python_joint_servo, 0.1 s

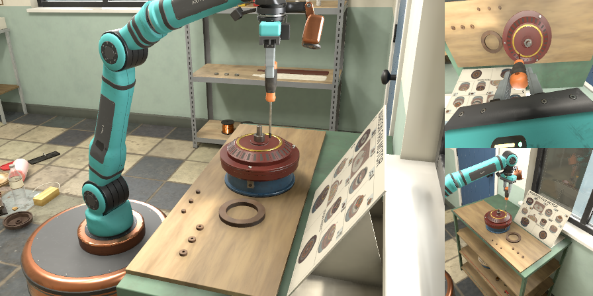R joints 22 15 57 0 109 -26, 713 -263 341, -1 0 -100, -6 100 0, 31. Base. Camera 832 -1323 620, -21 89 -41, 98 21 -4
arm.servo_j([0.381, 0.256, 0.994, -0.006, 1.894, -0.446])
arm.gripper.move(0.031)
base.move(0.000, 0.000, 0.000)

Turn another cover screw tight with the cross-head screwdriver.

arm.servo_j([0.346, 0.275, 0.962, 0.001, 1.904, -0.975])
arm.gripper.move(0.000)
